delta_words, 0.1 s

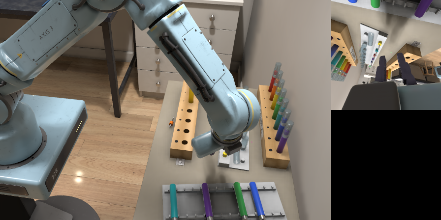R 143 582 515, 6 93 37, -91 20 -36, 24. Camera 684, 0 67 74, 100 -1 0

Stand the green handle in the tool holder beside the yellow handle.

R right 13 down 14 near 31 tipaway 7 cw 5 tipleft 5
